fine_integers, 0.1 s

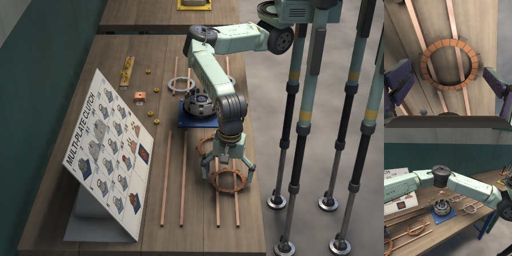R 411 582 28, 0 0 -100, -97 23 0, 114. Base. Camera 490 1706 1052, 2 -80 -60, -100 -1 -1
41061,58237,2777,-19479,24604,-27,11434,0,0,0

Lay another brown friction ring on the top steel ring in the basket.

41056,58236,1954,-19480,24604,-28,11436,-18,20,0
